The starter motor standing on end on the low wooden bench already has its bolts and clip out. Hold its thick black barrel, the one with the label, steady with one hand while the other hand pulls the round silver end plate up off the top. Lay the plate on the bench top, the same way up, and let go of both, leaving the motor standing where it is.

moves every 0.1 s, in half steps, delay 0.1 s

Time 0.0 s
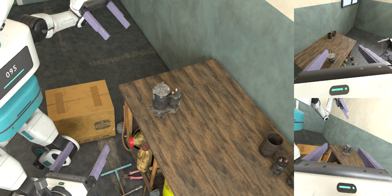C548 R464705381529508595592469475128e377729334 L482662481569550448450481415128e428693554

hold
R500504500 L500504500
R500514500e500514500 L500512500e500514500
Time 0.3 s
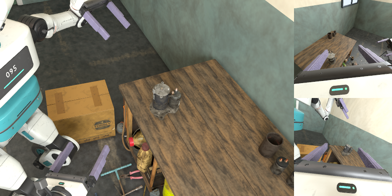C548 R464705381529508595592469475128e377729334 L482662481569550448450481415128e428693554

R500526500e500528500 L500526500e500524502
R500538500e500538500 L500538500e500536500
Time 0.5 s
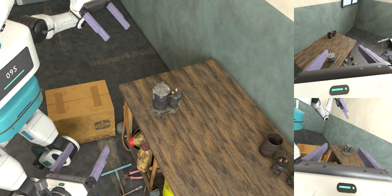C548 R464707381529508595592469475128e377730334 L482664481569550448450481415128e428695553

R500546500e498542502 L500546500e498548498
R500550500e498544502 L500550500e498552496
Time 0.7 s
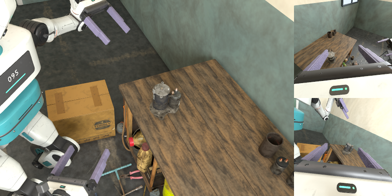C548 R464711381529508595592469475128e377734334 L482669481569550448450481415128e428699553

R500548500e500542500 L500548500e500550498
R500542500e500542500 L500544500e500544500
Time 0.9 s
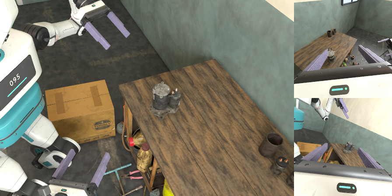C548 R464717381529508595592469474128e376739334 L482675481569550448450481415128e428705553

R500540500e500542500 L500540500e500540500
R500540500e500540500 L500540500e500540500
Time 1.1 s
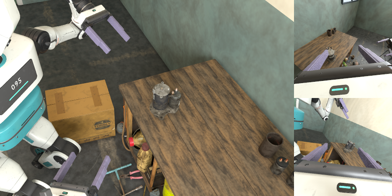C548 R464721381529508595592469475128e376743334 L482678481569550448450481415128e428710553

R500538500e500540500 L500538500e500536502
R500540500e500540500 L500540500e500540500
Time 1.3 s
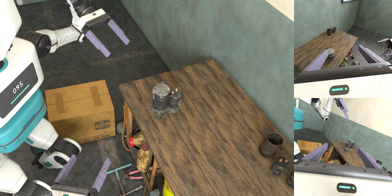C548 R464726381529508595592469474128e376748334 L482684481569550448450481415128e428714553

R500540500e500540500 L500540500e500540500
R500540500e500540500 L500540500e500538500
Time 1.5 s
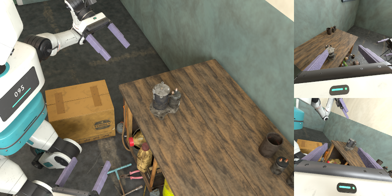C548 R464729381529508595592469474128e376752334 L482687481569550448450481415128e428718553

R500538500e500540500 L500538500e500538502
R500538500e500540498 L500538500e502538500
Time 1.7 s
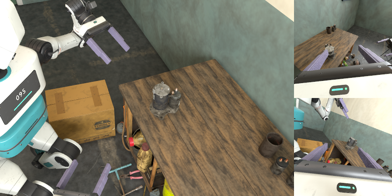C548 R464735381529508595592469474128e376757334 L482692481569550448450481415128e428723553

R500538500e502540498 L500538500e502538500
R500534500e502540498 L500534500e502532504
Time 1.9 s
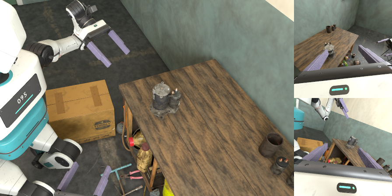C548 R464739381529508595592469475128e376761334 L482697481569550448450481415128e428727553

R500524500e504532498 L500524500e502520506
hold
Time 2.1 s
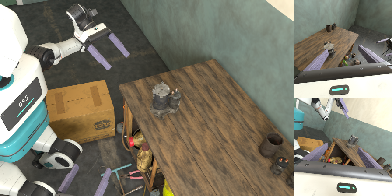C548 R464743381529508595592469475128e377765334 L482700481569550448450481415128e428731553

hold
hold
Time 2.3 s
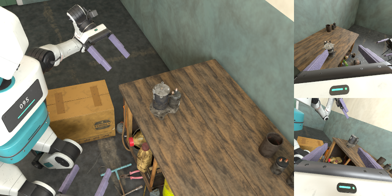C548 R464743381529508595592469475128e377768334 L482701481569550448450481415128e428732554

hold
hold
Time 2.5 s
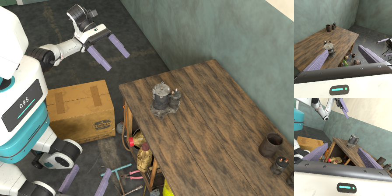C548 R464743381529508595592469475128e377767334 L482701481569550448450481415128e428732554

R505500512498500498460 L506506500500500500476
R514498527494502494460 L514512501500500498500
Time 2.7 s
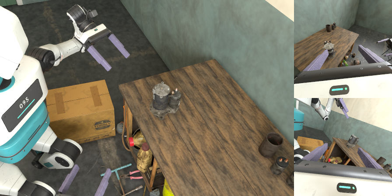C548 R464743381529508595591469475128e377767334 L482701481569550448450481415128e428732554

R527492548489504485460 L526520502
R533490568483504481500 L536528501502500496500
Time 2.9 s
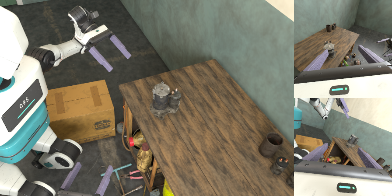C548 R466743385530510595590465475120e378767334 L484702481570550448450481415126e428733553

R540488581482506477460 L546538501504500494500
R544486585480506475460 L552544502504500494500
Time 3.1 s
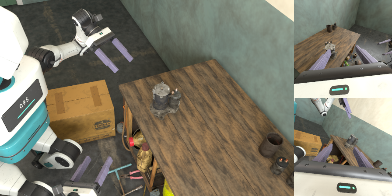C548 R470741394533514594587456476087e381768336 L489706481570549448450483415104e427736552

R546488587480506477462e544498533 L556548504502500494500
R544486587480506477500e546496537 L556548506502500494500
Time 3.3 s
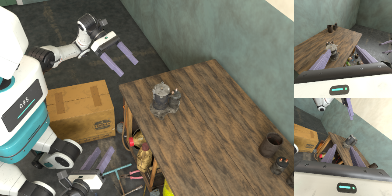C548 R475740403536517592581446478045e385768339 L495711481571549449449485415104e425740551

R544486587480506475500e546494537 L554550508502500494500
R546486585480506475500e546490537 L549554509502498494500
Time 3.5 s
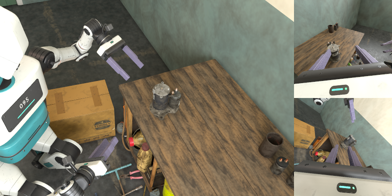C548 R480738413540521589576437481040e390767343 L501716482572548449449487415104e423744550

R546486587480506477500e547486539 L545558511503498492500
R544486585480506477500e545484539 L537558515503500492500e465534486
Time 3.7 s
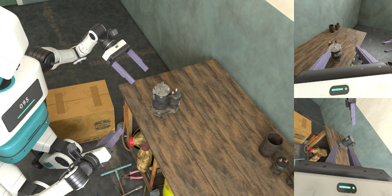C548 R483737420542523588571431484040e395766347 L505721483573547450449488415104e421748548

R539490571483506479500e538486537 L525552518502500494500e449502514
R534494557487504483500 L513542519502498496500e433456547
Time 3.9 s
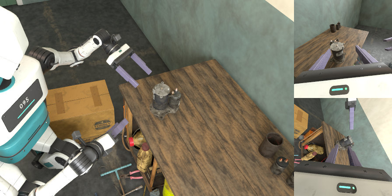C548 R488736429546526585564424488040e401764352 L509727484574545450448491415104e417752546

R530494552487504485500 L507538519502498496500e427420563
R529496550487504485500 L505538518502500496500e434406558
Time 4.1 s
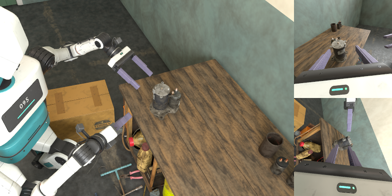C548 R493735437550527582557418492040e404763355 L511733487575544451449493414104e410748551

R527496546489504487500 L501536518e445406546
R527496544489504487500 L495534518502500496500e456410533
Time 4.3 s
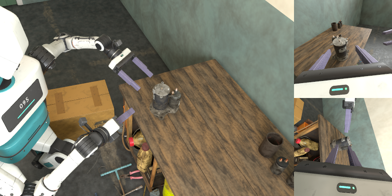C548 R496734443552528580553415495040e407761359 L512737489576544451448494415104e403738557

R529498546489504487500 L497536516e468414526
R538498557487504483500 L505548512502500496500e485442515
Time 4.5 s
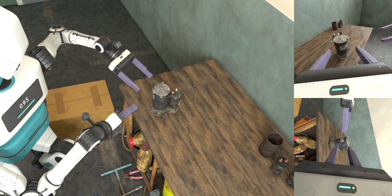C548 R499734448555529578548413499040e410759362 L511740491576543452448496415104e398728561

R549502572481506479500 L517558509502500494500
R555506576480506477500e540458535 L526552500502500494500
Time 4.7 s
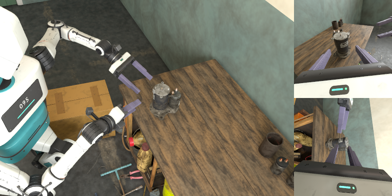C548 R503734454558529576542409503040e412757366 L512746492577542452448497415104e396721563

R553510568482504477500e541446515 L531536488502500496500e534516496
R543512547487504483500e529458510 L527522486502500498500e532518496
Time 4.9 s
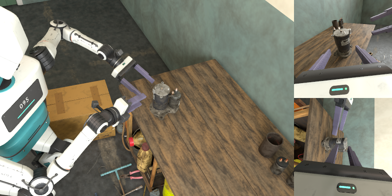C548 R509734463562530573534406509040e417753370 L515751491578541452448499415104e398721563

R528510528493504489500e520472507 L519512491
R513506511496502496500
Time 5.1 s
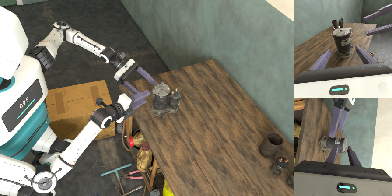C548 R513736468565529571529405513040e420747372 L518753490578541452448500415104e402723563

hold
hold
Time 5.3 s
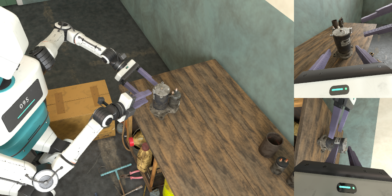C548 R515736468565529570528405514040e422746372 L519753490578541452448500415104e403723563

R500500500
hold
Re509482481
R500498502e519460461
